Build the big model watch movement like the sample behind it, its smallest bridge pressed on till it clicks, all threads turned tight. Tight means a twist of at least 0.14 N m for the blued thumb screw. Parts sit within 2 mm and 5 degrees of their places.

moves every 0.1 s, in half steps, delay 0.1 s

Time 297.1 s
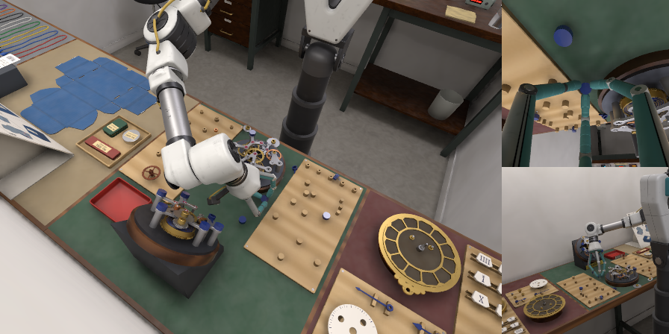C552 R522663351541588525492476597015t500486699i513508699m488507699e460586415

R482418516484490509500
R478418537471480515500
R477426558459474522500
R473436576455468524500
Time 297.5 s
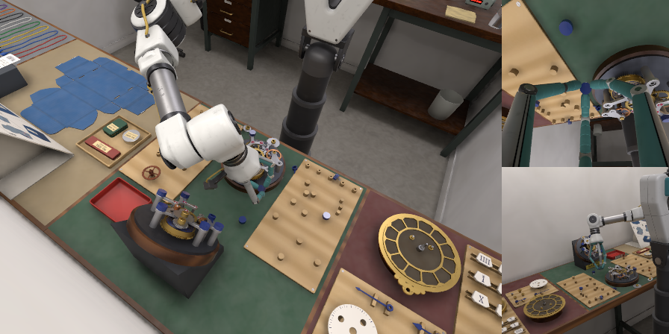C552 R518651353535592519487485598015t500486699i513508699m488507699e453581417

R473450589455466530500
R472464595456466531500i487490494
R473478599457466533500
R471488600458466534500
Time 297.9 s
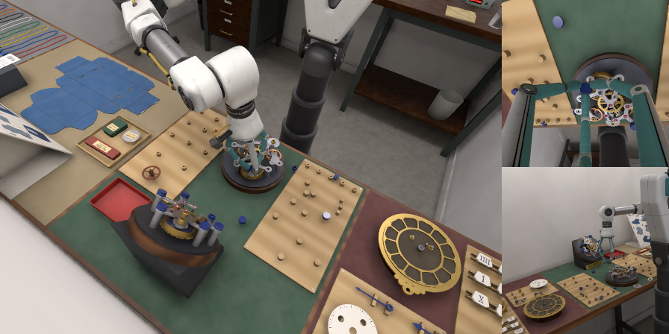C552 R512644365518598500471506595015t500486699i513508699m488507699e441574429

R469500602462464536500
R470508599464464538500t500509497i488492495m512494495
R473516596466466538500t500510497i486491495m513493495
R474522591468468537500t500509497i487491495m512493495
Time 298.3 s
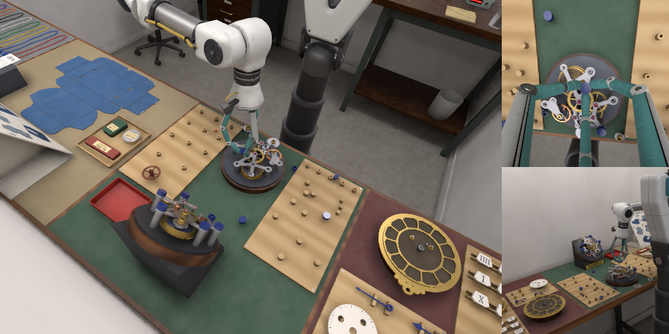C552 R506644379501598480451518585016t500486699i513507699m489507699e433570442

R480520579473474533500t500507498i490493496m509495497
R485518562479478529500
R492510539487486520500
hold
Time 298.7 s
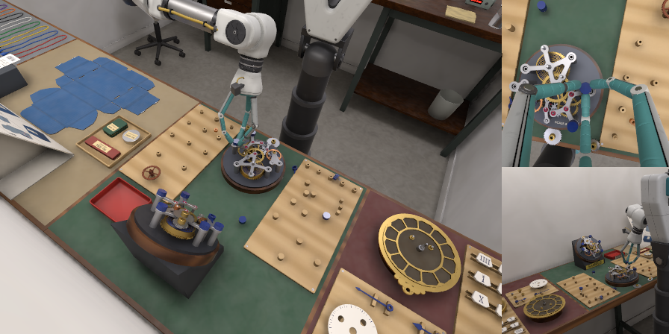C552 R501648390488593465436520574016t500486699i513507699m488507700e430570452

R500500507
hold
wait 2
R503498500504500499500
R502496499512500496500
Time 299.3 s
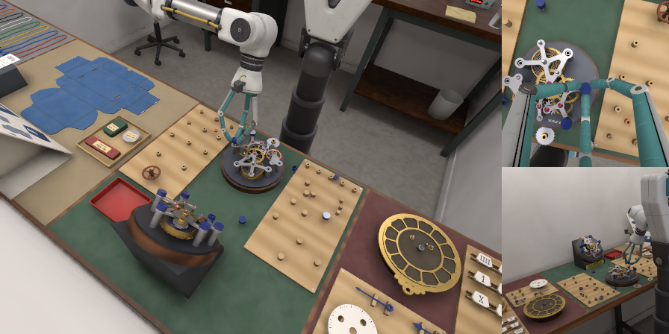C552 R500648391485592463434519573016t500486699i513507699m488507700e430571453

R500496497514500495500
R500500497511500494500
R502502499
R503504500m509494496
